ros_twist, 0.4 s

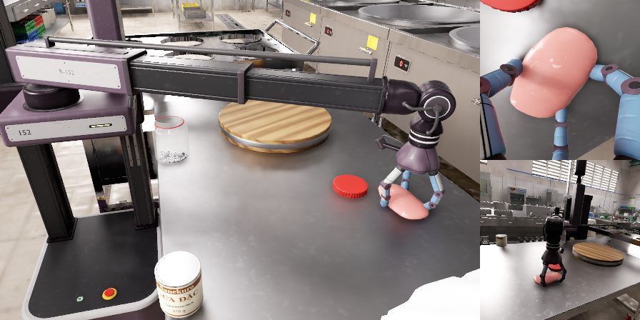R 539 853 14, 0 1 -100, -4 100 1, 85, tips 0 -58 146, 40 26 146, -38 24 146. Camera 1130 309 529, -84 19 -51, 22 98 0

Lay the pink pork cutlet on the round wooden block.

twist: {linear: {x: 0.000, y: 0.001, z: 0.034}, angular: {x: 0.01, y: 0.00, z: 0.00}}
gripper: {position: 0.069}
thumb: {thumb_x: 0.000, thumb_y: 0.000, thumb_z: 0.000}
index: {index_x: 0.002, index_y: -0.005, index_z: 0.002}
middle: {middle_x: -0.005, middle_y: -0.002, middle_z: 0.002}
